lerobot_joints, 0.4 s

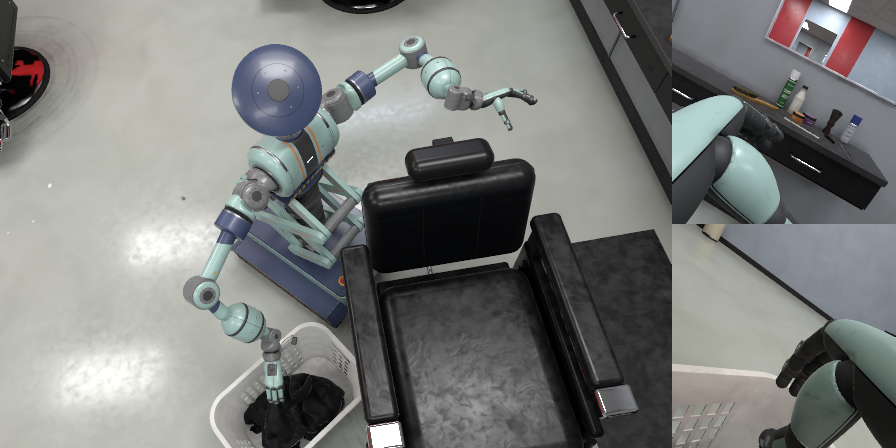R joints 44 78 -99 94 -9 -57 136, 410 -623 415, 23 -27 -93, 60 -71 36, 41, tips 15 18 124, 21 75 125, 4 75 125, -13 76 121. L joints 113 76 -96 113 -155 75 -41, 616 485 971, 92 -3 -39, -13 -96 -23, 96, tips 15 12 123, 21 -106 124, 4 -106 125, -13 -107 122. Torso joints 108. Camera 951 -687 2348, -36 32 -87, 78 62 -10
{"right_j1.pos": 43.7, "right_j2.pos": 78.0, "right_j3.pos": -99.1, "right_j4.pos": 93.6, "right_j5.pos": -9.1, "right_j6.pos": -57.0, "right_j7.pos": 136.2, "right_grip.pos": 43, "right_thumb_x.pos": 15.2, "right_thumb_y.pos": 18.4, "right_thumb_z.pos": 124.4, "right_index_x.pos": 20.8, "right_index_y.pos": 74.7, "right_index_z.pos": 125.2, "right_middle_x.pos": 4.0, "right_middle_y.pos": 75.1, "right_middle_z.pos": 125.4, "right_ring_x.pos": -12.6, "right_ring_y.pos": 75.5, "right_ring_z.pos": 121.3, "left_j1.pos": 112.9, "left_j2.pos": 76.2, "left_j3.pos": -95.6, "left_j4.pos": 112.6, "left_j5.pos": -154.8, "left_j6.pos": 74.9, "left_j7.pos": -41.5, "left_grip.pos": 100, "left_thumb_x.pos": 15.1, "left_thumb_y.pos": 12.0, "left_thumb_z.pos": 123.1, "left_index_x.pos": 21.1, "left_index_y.pos": -105.6, "left_index_z.pos": 124.2, "left_middle_x.pos": 4.0, "left_middle_y.pos": -106.2, "left_middle_z.pos": 125.3, "left_ring_x.pos": -12.6, "left_ring_y.pos": -106.9, "left_ring_z.pos": 121.5, "t1.pos": 108.0}

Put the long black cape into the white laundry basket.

{"right_j1.pos": 43.9, "right_j2.pos": 78.7, "right_j3.pos": -98.8, "right_j4.pos": 94.6, "right_j5.pos": -8.8, "right_j6.pos": -57.1, "right_j7.pos": 135.7, "right_grip.pos": 43, "right_thumb_x.pos": 15.2, "right_thumb_y.pos": 17.7, "right_thumb_z.pos": 124.5, "right_index_x.pos": 20.4, "right_index_y.pos": 75.5, "right_index_z.pos": 125.6, "right_middle_x.pos": 4.1, "right_middle_y.pos": 75.5, "right_middle_z.pos": 125.8, "right_ring_x.pos": -12.5, "right_ring_y.pos": 75.6, "right_ring_z.pos": 121.3, "left_j1.pos": 112.9, "left_j2.pos": 76.2, "left_j3.pos": -95.6, "left_j4.pos": 112.6, "left_j5.pos": -154.7, "left_j6.pos": 74.9, "left_j7.pos": -41.5, "left_grip.pos": 100, "left_thumb_x.pos": 15.0, "left_thumb_y.pos": 12.0, "left_thumb_z.pos": 123.1, "left_index_x.pos": 21.1, "left_index_y.pos": -105.6, "left_index_z.pos": 124.2, "left_middle_x.pos": 4.0, "left_middle_y.pos": -106.2, "left_middle_z.pos": 125.3, "left_ring_x.pos": -12.6, "left_ring_y.pos": -106.9, "left_ring_z.pos": 121.5, "t1.pos": 108.0}
